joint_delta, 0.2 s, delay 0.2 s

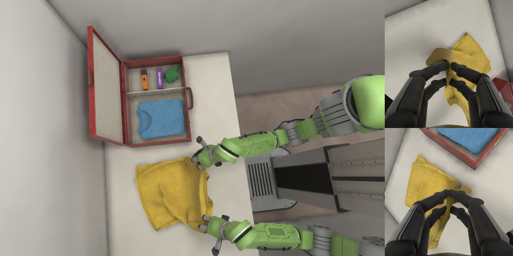R joints -9 -18 32 106 137 117 -68, 489 -149 181, 42 0 -91, -73 -59 -34, 0, tips 19 -5 147, 18 5 147, -18 5 145, -18 -7 145. L joints -14 -34 63 86 138 111 -54, 487 119 205, 42 0 -91, 78 -52 36, 0, tips 19 9 145, 18 -7 144, -18 -8 144, -18 6 144. Torso joints 834. Base. Camera 515 -77 1257, -2 -19 -98, -99 12 -1

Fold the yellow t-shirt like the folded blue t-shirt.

R462485468516494484655500t500524486i500465476m500472481r500530482 L497476475527501494586500t500482490i500524485m500526485r500475485 B500500500
